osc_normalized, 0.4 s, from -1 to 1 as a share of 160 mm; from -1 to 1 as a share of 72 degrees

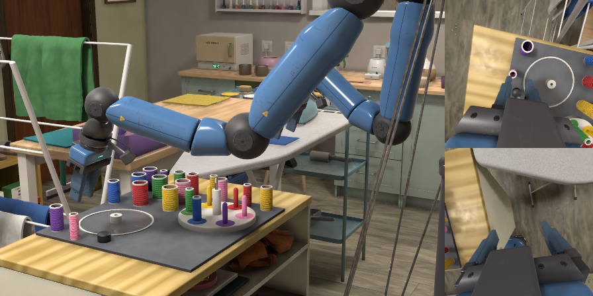R 474 -312 143, 35 -1 -94, -1 -100 0, 94. L 657 380 118, 34 -1 -94, 0 -100 1, 31. Base. Camera -383 1543 604, 48 -84 -24, -87 -50 -1

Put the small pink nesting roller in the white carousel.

[0.000, 0.000, 0.000, 0.000, 0.000, 0.000, -1.00, 0.085, 0.082, -0.122, 0.000, 0.000, 0.000, 0.35, 0.000, 0.000, 0.000]
